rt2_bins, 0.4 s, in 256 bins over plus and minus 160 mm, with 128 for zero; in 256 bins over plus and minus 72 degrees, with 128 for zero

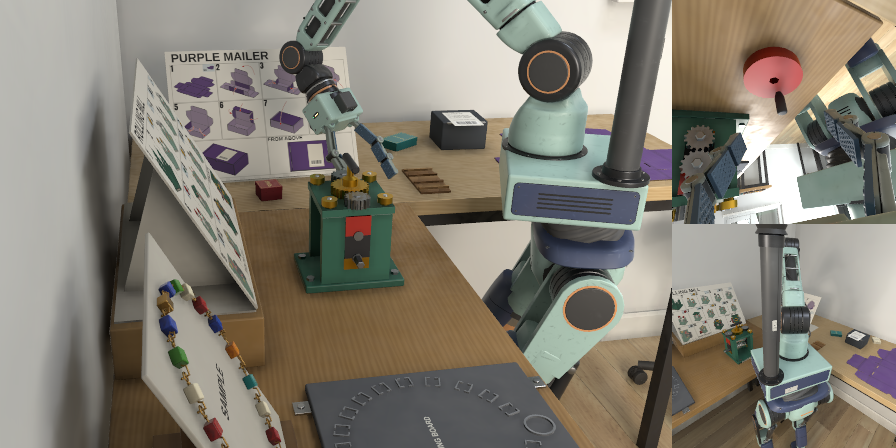R 343 -31 103, -58 40 -71, -56 -83 -1, 101. Base. Camera 193 1386 633, 14 -90 -41, -99 -16 3

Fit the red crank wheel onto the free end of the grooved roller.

0 128 128 116 127 129 127 68 128 128 128
